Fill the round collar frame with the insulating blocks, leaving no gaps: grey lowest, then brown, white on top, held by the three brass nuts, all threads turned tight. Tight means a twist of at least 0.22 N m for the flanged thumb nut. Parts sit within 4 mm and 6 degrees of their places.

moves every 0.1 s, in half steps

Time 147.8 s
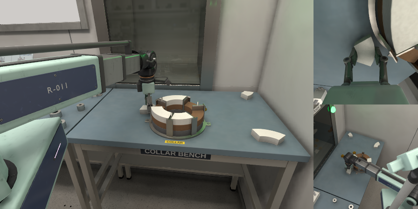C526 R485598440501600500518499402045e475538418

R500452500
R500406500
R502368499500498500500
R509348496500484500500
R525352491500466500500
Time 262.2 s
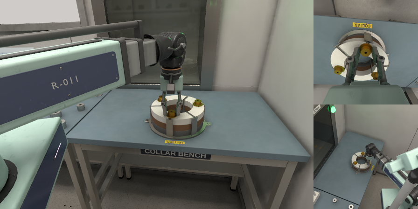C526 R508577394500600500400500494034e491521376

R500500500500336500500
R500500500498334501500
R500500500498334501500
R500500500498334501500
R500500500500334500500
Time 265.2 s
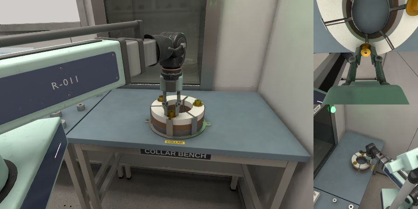C526 R508577394500600500597500475025e492521376

R500502500500664500500
R500504500500666500500
R500506500500666500500
R500508500500666500500
R500512500500664500500
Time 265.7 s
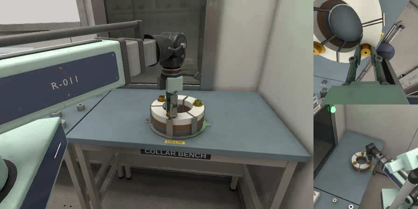C526 R508577394500600500519500402025e492521376

R500514500500664500500
R500516500500664500500
R500516500500664500500
R500514500500664500500
R500514500500664500500
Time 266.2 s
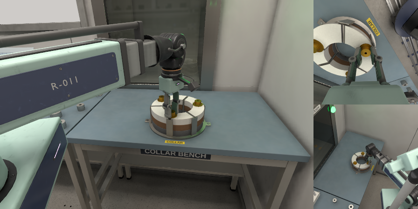C526 R508578394500600500420500439025e492522376

R500514500500666500500
R500514500500666500500
R500514500500658500500
R500514500500618500500
hold
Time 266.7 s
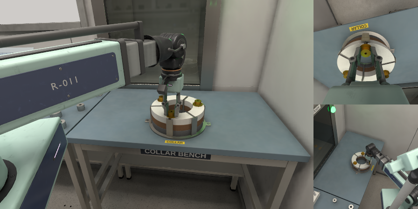C526 R508578394500600500408500539025e492522376

hold
hold
hold
hold
R501506502500502500518
R501498502
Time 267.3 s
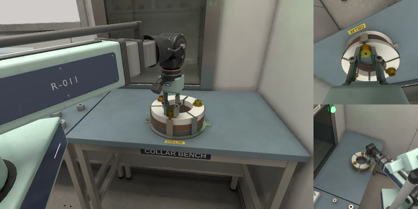C526 R508578394500600500413500550025e491522376

R501496502
hold
hold
hold
hold
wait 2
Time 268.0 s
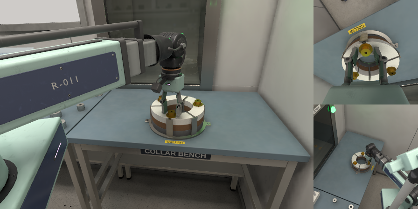C526 R508577394500600500414500551043e491521376

R500482500
R500458500500500500540
R500414500500500500540
R500378500500500500540
R500354500500500500537
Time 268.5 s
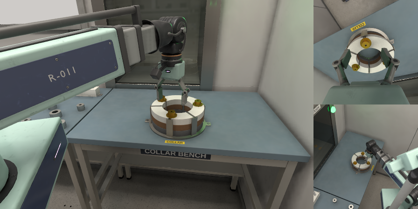C526 R508564394500600500414500551084e491513376

R500350500
R500376500
R500410500
R500450500
hold
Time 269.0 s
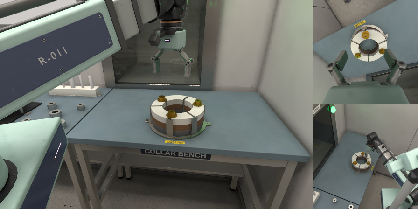C526 R508544394500600500414500551095e492494376

hold
hold
hold
hold
hold
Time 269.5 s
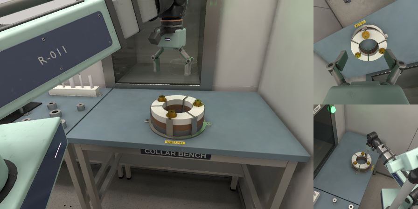C526 R508543394500600500414500551095e492493376

hold
hold
hold
hold
hold
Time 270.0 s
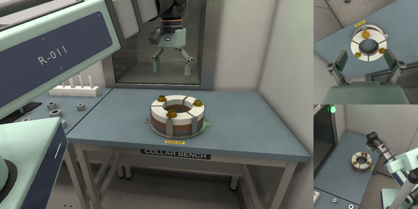C526 R508543394500600500414500551095e492493376

done
